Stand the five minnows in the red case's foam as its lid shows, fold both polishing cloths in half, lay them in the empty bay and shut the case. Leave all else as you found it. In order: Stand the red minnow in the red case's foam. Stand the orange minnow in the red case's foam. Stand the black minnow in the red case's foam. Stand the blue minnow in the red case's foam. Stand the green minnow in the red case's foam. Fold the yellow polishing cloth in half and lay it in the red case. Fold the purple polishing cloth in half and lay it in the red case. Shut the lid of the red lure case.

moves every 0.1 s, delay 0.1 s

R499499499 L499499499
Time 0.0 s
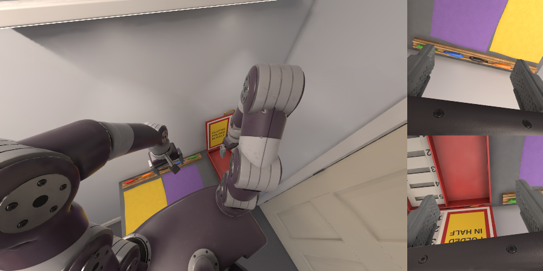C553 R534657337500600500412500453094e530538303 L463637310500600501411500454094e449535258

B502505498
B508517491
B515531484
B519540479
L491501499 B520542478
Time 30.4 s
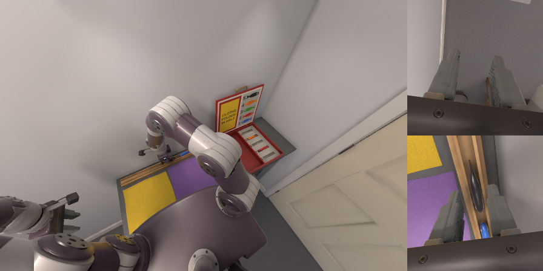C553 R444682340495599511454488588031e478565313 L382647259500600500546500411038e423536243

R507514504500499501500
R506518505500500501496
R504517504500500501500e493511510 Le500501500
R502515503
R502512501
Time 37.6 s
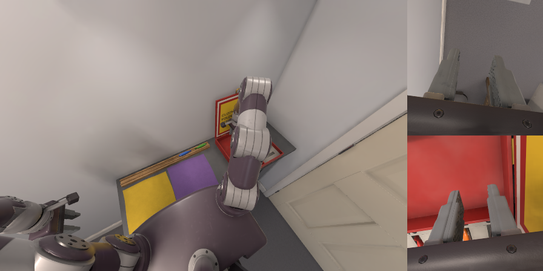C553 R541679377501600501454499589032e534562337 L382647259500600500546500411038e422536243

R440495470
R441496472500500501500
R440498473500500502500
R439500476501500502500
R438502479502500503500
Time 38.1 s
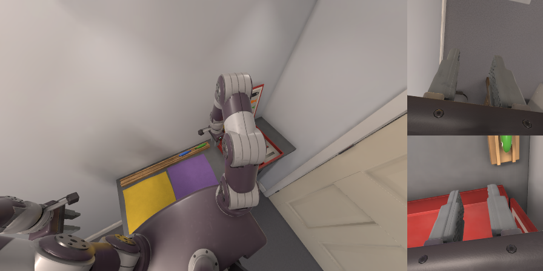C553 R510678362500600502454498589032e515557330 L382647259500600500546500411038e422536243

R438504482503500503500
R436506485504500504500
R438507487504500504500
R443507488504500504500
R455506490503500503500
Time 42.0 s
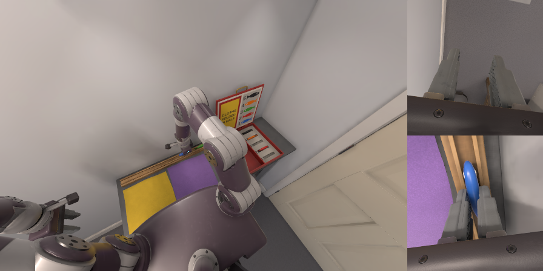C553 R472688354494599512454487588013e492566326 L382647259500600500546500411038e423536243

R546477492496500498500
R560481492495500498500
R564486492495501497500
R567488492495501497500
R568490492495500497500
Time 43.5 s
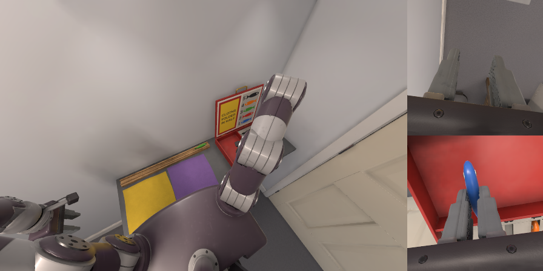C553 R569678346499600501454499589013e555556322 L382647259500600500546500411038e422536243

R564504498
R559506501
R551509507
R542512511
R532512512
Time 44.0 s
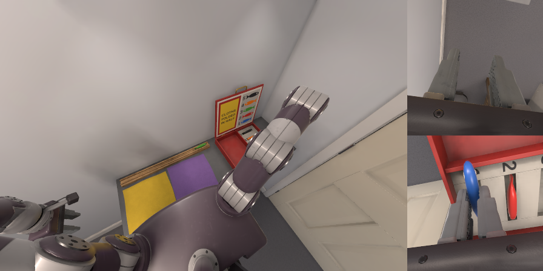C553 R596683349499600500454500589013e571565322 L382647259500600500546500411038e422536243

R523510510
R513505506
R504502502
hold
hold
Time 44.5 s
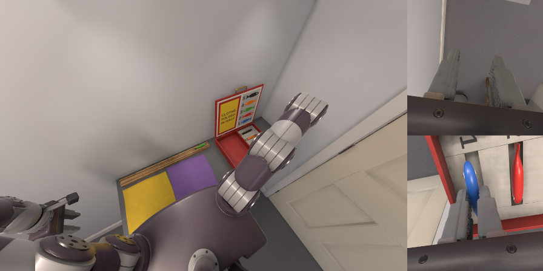C553 R603686351500600500454500589013e574570324 L382647259500600500546500411038e422536243

hold
hold
hold
R499498500
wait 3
R498507500
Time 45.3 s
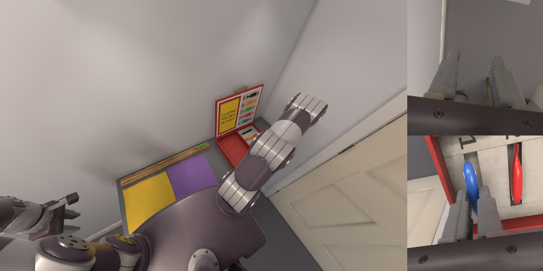C553 R603686352500600500454500589013e574570324 L382647259500600500546500411038e422536243

R497515500500499500500
R497517500
R499513500
R500510500
R502507501
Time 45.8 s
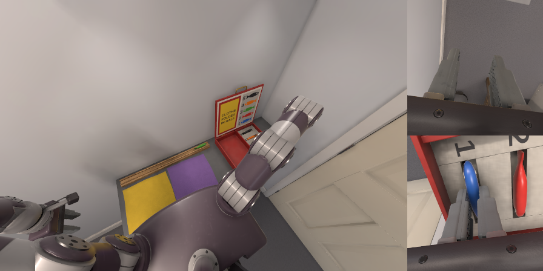C553 R602693352500600500454500589013e576576326 L382647259500600500546500411038e422536243

hold
R500500499500500500514
R500499499500500500511
hold
hold
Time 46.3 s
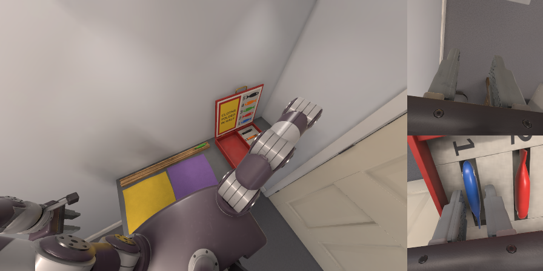C553 R603694352500600500454500589024e576577326 L382647259500600500546500411038e422536243

hold
hold
R499487499
R495475497500500500506
R479469490
R460471483500500500506
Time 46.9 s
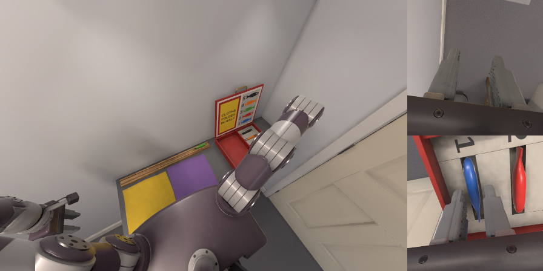C553 R602689352500600500454500589025e575573325 L382647259500600500546500411038e422536243

R445479485
R436488491
R431493496500500501500
R431495500
R431496502
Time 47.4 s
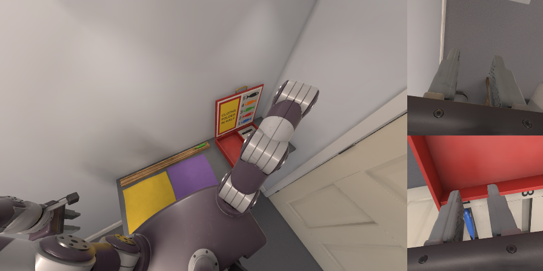C553 R571679347501600501454500589031e554557323 L382647259500600500546500411038e422536243

R430496502
R429495501
R430495502
R430496503
R431498506501500502500
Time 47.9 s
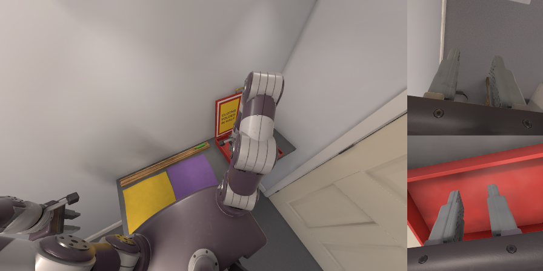C553 R539677348501600500454500589031e535553325 L382647259500600500546500411038e422536243

R432501513502500503500
R435504520504499504500
R439507528505499505500
R445509532506500505500
R458508528505500505500
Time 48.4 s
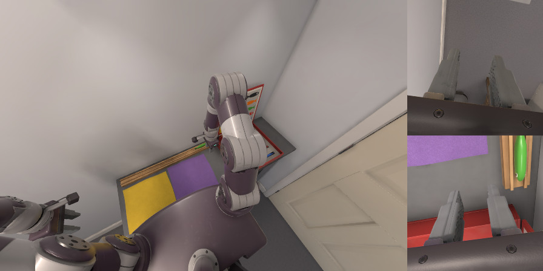C553 R503679358498600506453494588031e511558329 L382647259500600500546500411038e423536243

R471505521504500504500
R485502511503500503500
hold
hold
hold
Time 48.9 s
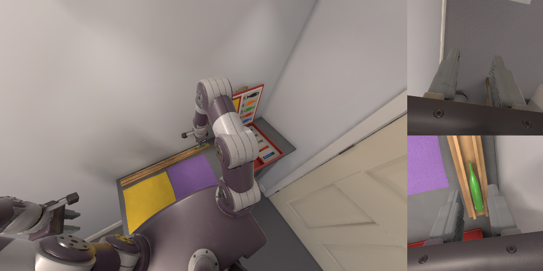C553 R493681366495599511454488588031e507561331 L382647259500600500546500411038e423536243

hold
hold
R501500500
hold
hold
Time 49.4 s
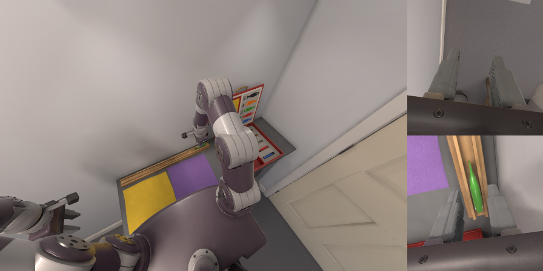C553 R493682366494599511454488588031e508561331 L382647259500600500546500411038e423536243

R501499499
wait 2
R504507501500500500493
R507515503
R507519504500500500496
R505519504
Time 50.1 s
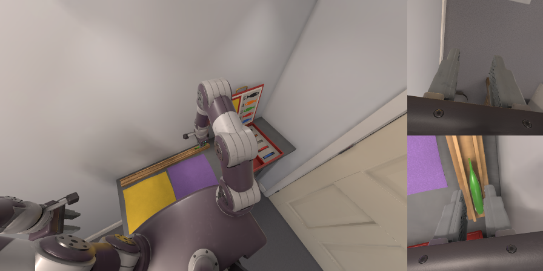C553 R495687367494599511454488588021e508565335 L382647259500600500546500411038e423536243

R502516502
R501512501
R500506500
hold
hold
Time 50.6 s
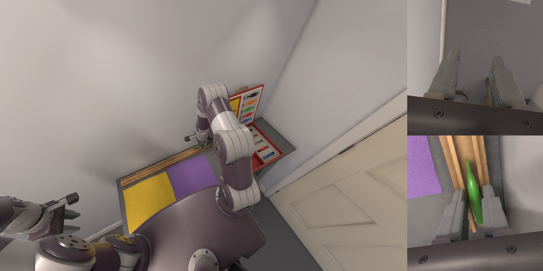C553 R495693368494599511454488588021e507570338 L382647259500600500546500411038e423536243

hold
R501499499500500500494
hold
hold
R500499499500500500494
hold
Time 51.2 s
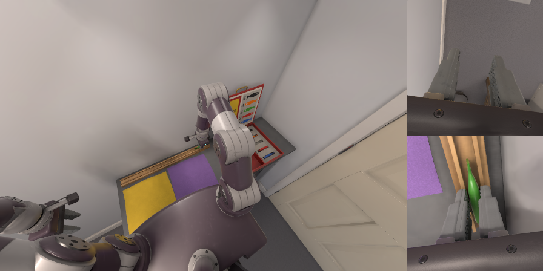C553 R495693368494599511454488588013e507570337 L382647259500600500546500411038e423536243

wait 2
R501499500500500500496
hold
R501500499500500500504
hold
R501493498
R503483496500499500500
R512473489499492499500
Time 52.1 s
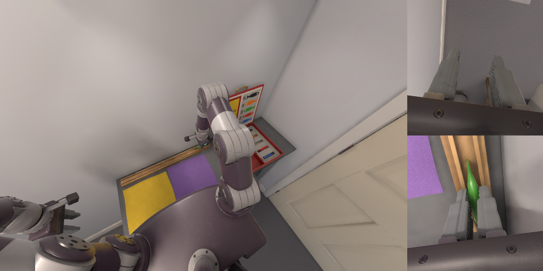C553 R496691367495599511454488588013e508567336 L382647259500600500546500411038e423536243

R527469478496481496500
R538472475494471495500
R542480479495465495500
R541488486496462495500
R540494493497461496500
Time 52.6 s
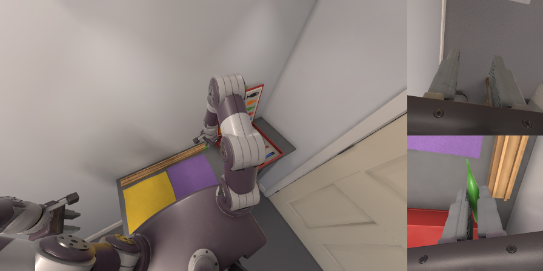C553 R509678359497600504424495565013e517557329 L382647259500600500546500411038e422536243

R538497499498461497500
R537499503500461498500
R536500505500461498500
R535501506500461498500
R535501507500460499500
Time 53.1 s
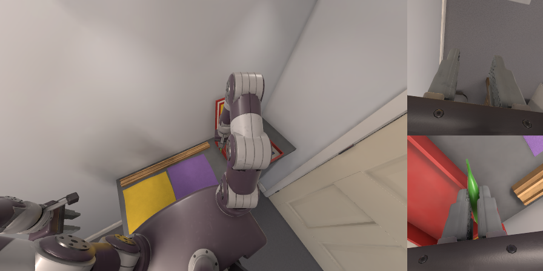C553 R528677358499600500400499500013e528556329 L382647259500600500546500411038e422536243

R535501507500460499500
R535501507501461499500
R535501507501461499500
R535501507500460499500
R535501507500461499500
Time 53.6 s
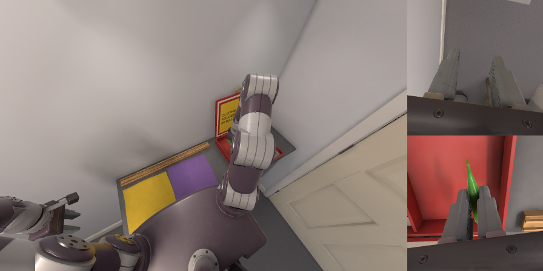C553 R547678363499600500429499429013e541559330 L382647259500600500546500411038e422536243

R534501507501461499500
R535501507501461499500
R535501507501461499500
R534501506500461499500
R536502508500461499500
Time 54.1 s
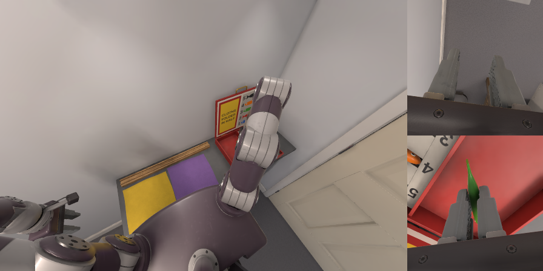C553 R564679367499600500492500400013e551563332 L382647259500600500546500411038e422536243

R539504510501463499500
R541507512501469499500
R540510514501478499500
R535512514500488499500
R528511512500495499500
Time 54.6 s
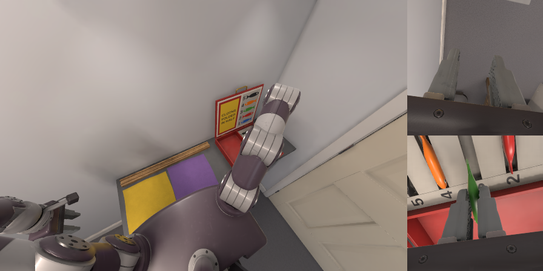C553 R584683373499600500544500410013e562572335 L382647259500600500546500411038e422536243

R518507508
R508503503501500499500
hold
hold
hold
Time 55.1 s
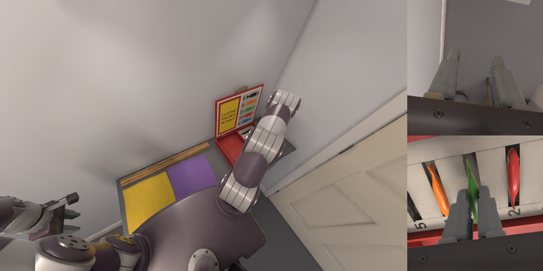C553 R590686376500600500547500412013e565576336 L382647259500600500546500411038e422536243

hold
hold
R499498500
hold
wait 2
R498507498
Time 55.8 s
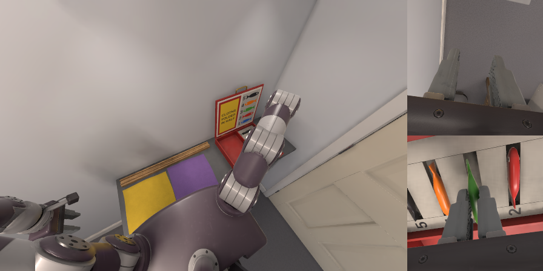C553 R590685376500600500547500412012e565576336 L382647259500600500546500411038e422536243

R497515497
R497517497
R499514498
R501511500
R502508500
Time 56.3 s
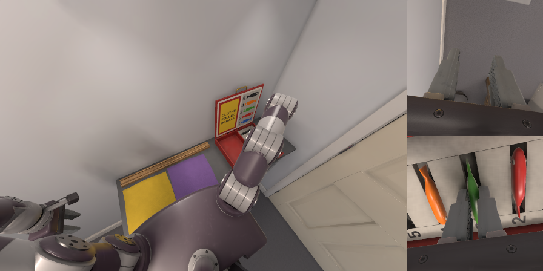C553 R589693375500600500547500412012e565580337 L382647259500600500546500411038e422536243

R501503500
R500501499500500499515
R499499499500500500511
R499499498500500500500
R500500499
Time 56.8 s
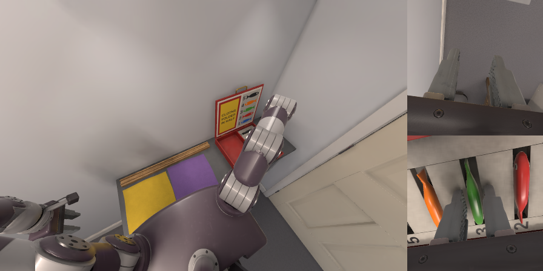C553 R590694376500600500547500411023e566582338 L382647259500600500546500411038e422536243

hold
hold
R499488499 L506508503
R496476497500500500510 L512518507
R481469490 L520530512
R464469482500500500504 L527539515
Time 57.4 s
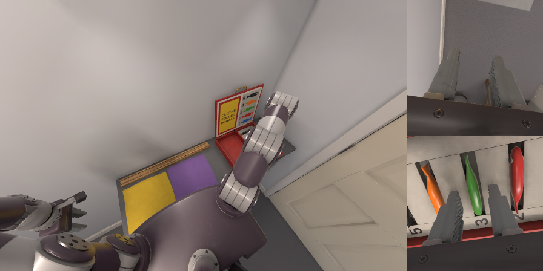C553 R587687374500600500547500412034e563575336 L387654262500600499546499411038e419538246

R450476477e472462489 L530544518e489509514
R442484476 L532546519e482526535
R439491477 L532545520e483530541
R438493479e480488497 L530542518e492532538
R436495478e481490499 L524533513e502529526
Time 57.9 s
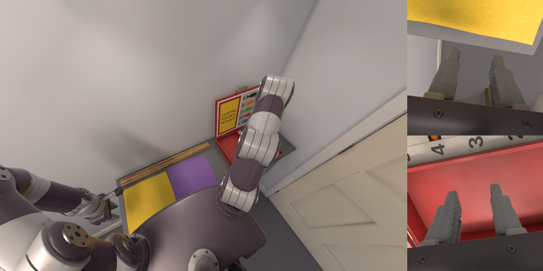C553 R558678363501600500547500411038e547558331 L403677273500600499546499411038e411552265

R436493478e481489499 L516520508e508520513
R436493478500501500500 L508509504
R435493477
R436495476500500501500 L499498500
R436497475
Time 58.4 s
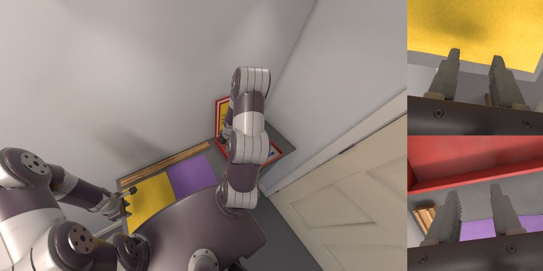C553 R526675352501600501546500411038e526551329 L408684275500600500546500411038e414558268

R438499472
R441500469
R443502464
R445505461
R446506459
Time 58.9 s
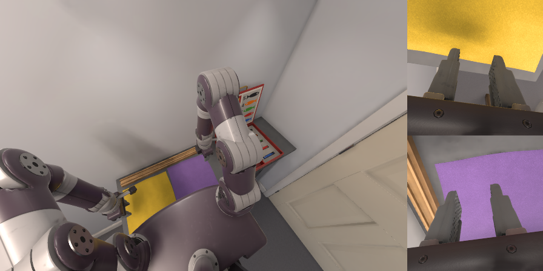C553 R496676336502600501546500411038e504551320 L408684275500600500546500411038e414558268

R447508457
R448508456
R449508455
R449508455
R450509455
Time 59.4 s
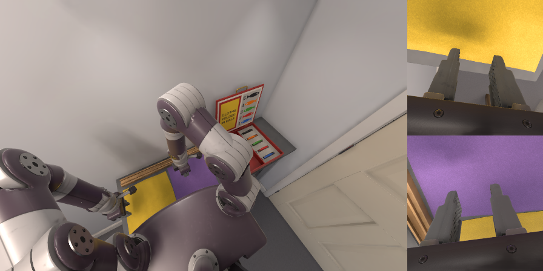C553 R469680315502600501546500411038e483555305 L408684275500600500546500411038e414558268

R451508457
R454507459
R464505468
R475504477
R488502488
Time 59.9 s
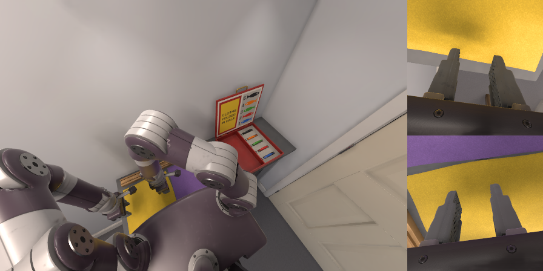C553 R449684298502600501546500411038e472560292 L408684275500600500546500411038e414558268

hold
R500499499
hold
R500501499 L501500500
R502508500500501501500 L500507502500501501500
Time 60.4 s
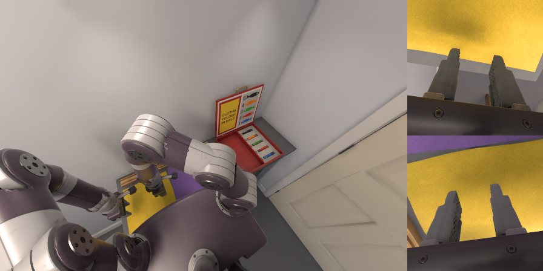C553 R448684296501600501546500411038e471560291 L408684275500600500546500411038e414558268

R503516501 L500515504
R502524501499501501500 L500522506500501500500
R502527501499501501500 L499524507500501500500
R503525500 L500522504
R502520500 L501518501500501501500
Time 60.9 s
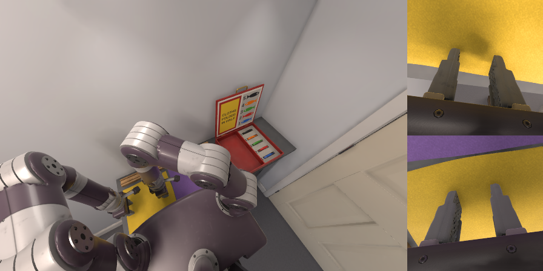C553 R448696297500600500544500410038e465570293 L407695278500600500545500411038e413569272

R502514499 L501512500
R501508500 L501507500
R501503499 L501503500
hold
R501503500
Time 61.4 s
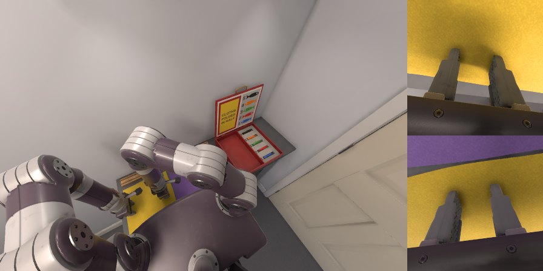C553 R448700297499600500544500410037e463574295 L407698279499600500544501410038e412572273

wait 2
R501502500 L501502500
hold
L501501500
R501501500
hold
R501502500500500500496 L501501500500500499496
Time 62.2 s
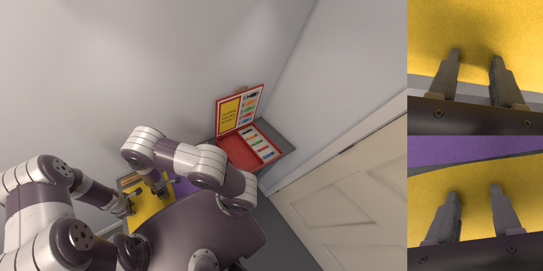C553 R448700297500600500544500410037e463573294 L407698278499600500544501410038e412572273

hold
R501501499500500501496 L501501499500500500496
hold
R501502500500500500496 L501501499499500500496
hold
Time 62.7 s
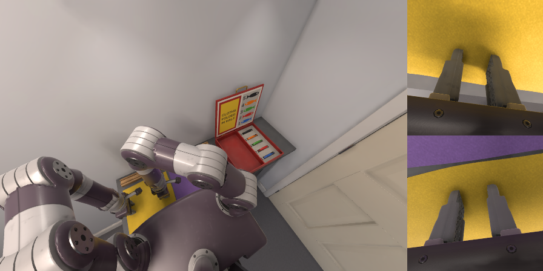C553 R448700297499600500544500410028e463573294 L407698279499600500544501410028e412572273

R501502500500500500496 L501501499500500500496
hold
R501501500500500500496 L502501499500500499496
hold
R501502500500500500496 L501502499499500500496
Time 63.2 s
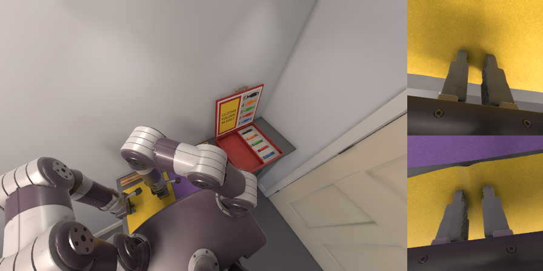C553 R448700297500600500544500410021e463573294 L407698279500600501544501410021e413572272

hold
R501502500500500500496 L501501499500500500496
hold
R501502500500500500496 L501501499500500500496
R501501500
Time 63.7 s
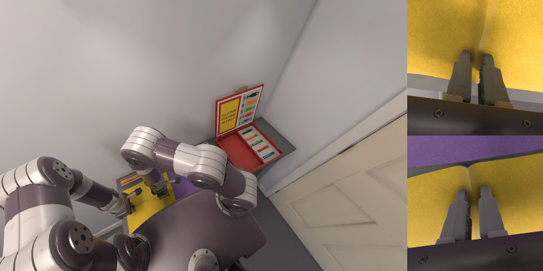C553 R448700297500600500544500410012e463573294 L407698278499600500544501410012e413572272

R501502500500500500497 L501501500499500500497
hold
R501502500500500500497 L501501500500500499497
hold
R502501499500500500497
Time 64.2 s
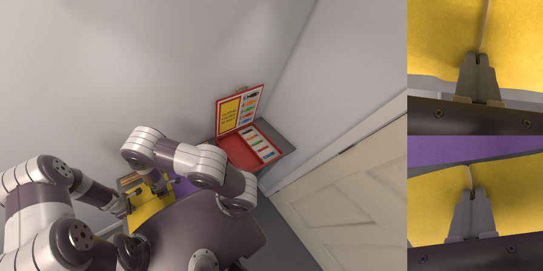C553 R448700297499600500544500410004e463573294 L407698278500600500544500410003e412572273

L500501500500500500497
R501502499
hold
L500501501500500500505
R502502499500500500505
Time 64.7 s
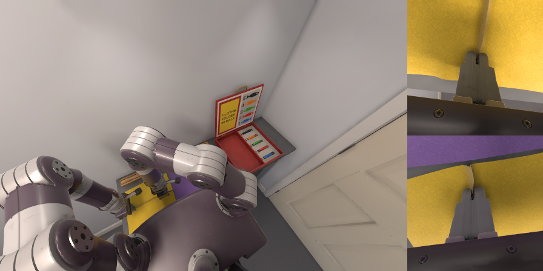C553 R448700297499600500544500410002e463573294 L407698278500600500544500410002e412572273

hold
hold
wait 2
R502493500499499499500 L500492501
R502482500 L500481501501499500500
R502470500500499499500 L501470500
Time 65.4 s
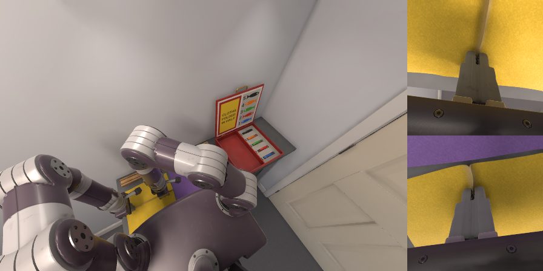C553 R449697297500600499545499411002e465570294 L407695278500600500545500410002e414568271

R502463499 L502463499
R502460499 L502460499
R502461500 L501461499
R502465500 L501466499
R502468500 L501469499
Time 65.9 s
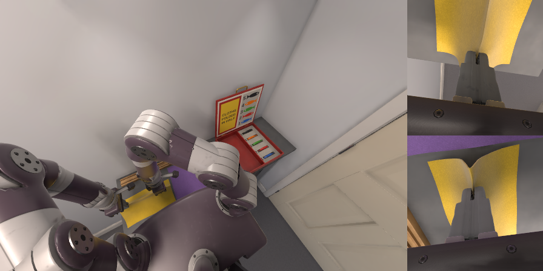C553 R448677297500600500545500411002e476555291 L407675278500600501545501411002e417550266

R503469500 L502469499
R502465500 L501465499
R502465500 L501465499
R502470500 L501470499
R502480500 L501480499
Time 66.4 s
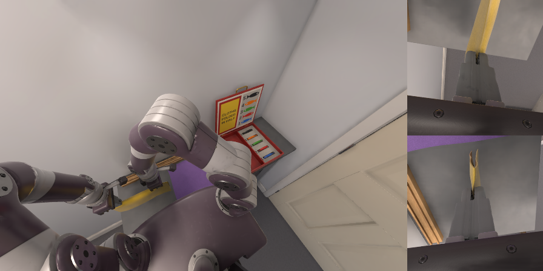C553 R448660297500600499545500411002e487545289 L407659278500600501545501411002e428539254

R501490500 L500490500
L500497500
hold
hold
hold
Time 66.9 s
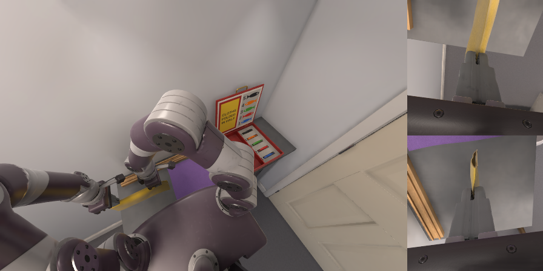C553 R448658297500600499545499411002e489544288 L407656278500600501545500411002e429538252

hold
B499496497
B497487489
B493474478
B490462468
